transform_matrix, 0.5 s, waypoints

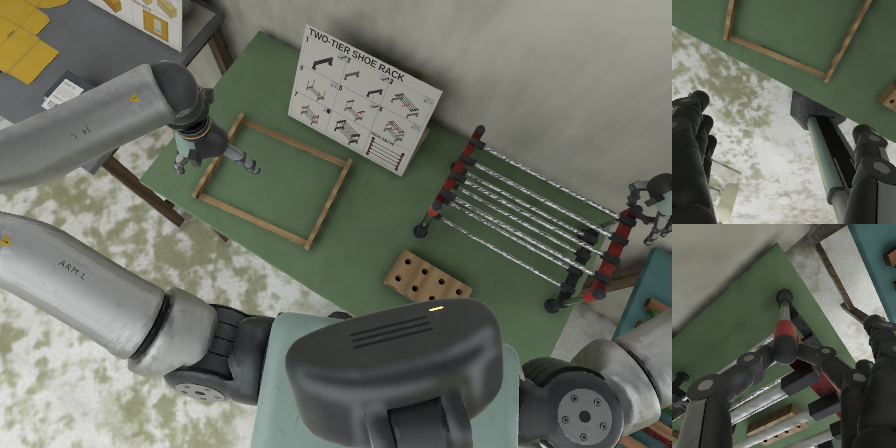R 534 -602 246, 0 1 -100, -83 -55 0, 17, tips 0 -17 143, 23 78 145, 0 18 145, -23 78 145. L 430 361 443, -1 1 -100, 0 -100 -1, 126, tips 0 76 145, 23 -74 147, 0 -74 147, -23 -74 147. Base. Camera 95 61 1260, 28 5 -96, 14 -99 -1
right matrix: 0.553 -0.833 -0.004 0.534 -0.833 -0.553 0.006 -0.602 -0.007 0.000 -1.000 0.246; gripper: 0.017; thumb: 0.000 -0.017 0.143; index: 0.023 0.078 0.145; middle: 0.000 0.018 0.145; ring: -0.023 0.078 0.145
left matrix: 1.000 0.000 -0.007 0.430 0.000 -1.000 0.005 0.361 -0.007 -0.005 -1.000 0.443; gripper: 0.126; thumb: 0.000 0.076 0.145; index: 0.023 -0.074 0.147; middle: 0.000 -0.074 0.147; ring: -0.023 -0.074 0.147
base: 0.000 0.000 0.000

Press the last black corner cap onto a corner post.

right matrix: 0.553 -0.833 -0.002 0.532 -0.833 -0.553 0.005 -0.602 -0.006 -0.001 -1.000 0.245; gripper: 0.002; thumb: 0.000 -0.011 0.141; index: 0.023 0.077 0.145; middle: 0.000 0.007 0.142
left matrix: 1.000 0.000 -0.006 0.430 0.000 -1.000 0.004 0.361 -0.006 -0.004 -1.000 0.444
